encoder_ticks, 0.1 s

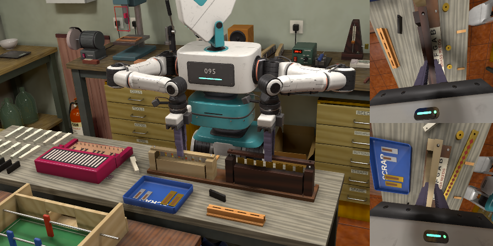R joints 98 16 -91 96 -82 91 -11, 424 -15 101, 0 0 -100, -100 -1 0, 19. L joints 104 65 -92 109 -81 97 -46, 422 319 134, 1 -1 -100, -100 0 -1, 19. Torso joints 309. Base. Camera 1779 690 906, -81 -41 -41, -42 91 -8
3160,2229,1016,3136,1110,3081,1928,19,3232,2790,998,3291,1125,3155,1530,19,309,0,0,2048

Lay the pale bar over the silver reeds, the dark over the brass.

3160,2229,1016,3137,1110,3080,1928,0,3232,2790,998,3295,1126,3157,1530,0,309,0,0,2048
